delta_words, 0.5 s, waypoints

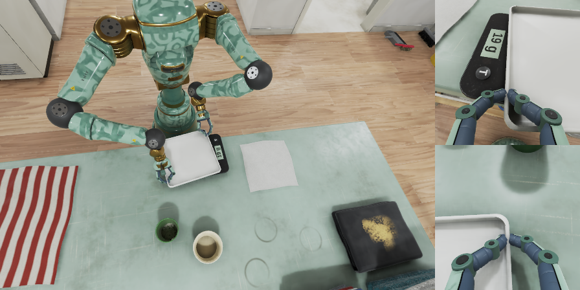R -93 750 215, 21 82 -54, -93 0 -36, 0, tips 0 -4 94, 0 4 95. L 42 751 413, 28 61 -74, -94 1 -35, 0, tips 0 4 95, 0 -4 95. Camera 782, 10 89 44, 99 -11 0

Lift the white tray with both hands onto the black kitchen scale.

R up 1t500504498i500492495 L up 2 away 1t500496498i500507496
